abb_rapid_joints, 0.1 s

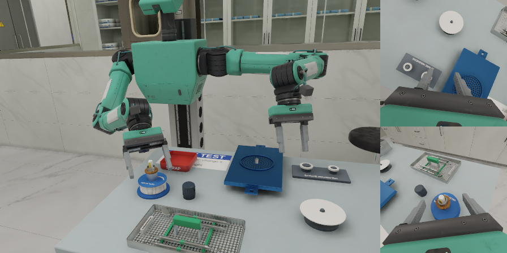R joints 57 -10 -49 68 -156 63 17, 747 218 64, 61 49 -63, 63 -78 0, 95. L joints 79 83 -76 102 72 -72 -140, 582 583 91, 41 15 -90, 34 -94 -1, 54. Torso joints 494. Base. Camera 1339 556 419, -89 -32 -33, -33 94 -5
T_ROB_R: MoveAbsJ [57.2,-10.4,-49.0,67.7,-155.9,62.8,16.6], vmax, fine, tool0;
T_ROB_R: g_MoveTo 94.8;
T_ROB_L: MoveAbsJ [78.7,83.2,-76.3,101.5,72.4,-72.4,-140.0], vmax, fine, tool0;
T_ROB_L: g_MoveTo 54.1;
Set_torso [493.8];
Set_base [0.0,0.0,0.0];

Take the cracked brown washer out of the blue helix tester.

T_ROB_R: MoveAbsJ [61.2,-10.9,-51.5,64.9,-152.8,66.8,19.2], vmax, fine, tool0;
T_ROB_R: g_MoveTo 63.8;
T_ROB_L: MoveAbsJ [75.4,90.0,-78.5,105.7,66.4,-59.8,-137.9], vmax, fine, tool0;
Set_base [0.0,0.1,0.0];
